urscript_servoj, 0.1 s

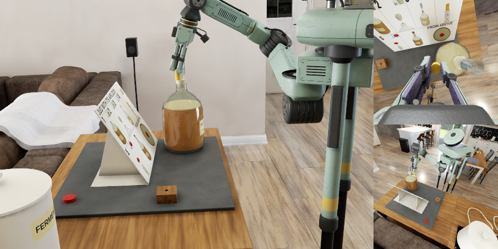R joints 64 112 -55 99 110 -102 31, 692 -40 355, 29 9 -95, 27 -96 -1, 21. Torso joints 617. Base. Camera -61 1311 633, 45 -84 -31, -89 -46 -4
servoj([1.1106, 1.9468, -0.9661, 1.7314, 1.9282, -1.7861, 0.5394])
rq_move(211)
set_torso([0.617])
set_base([0.000, 0.000, 0.0000])

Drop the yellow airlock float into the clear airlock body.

servoj([1.0829, 1.9998, -0.9339, 1.5648, 1.9288, -1.8653, 0.4421])
rq_move(255)
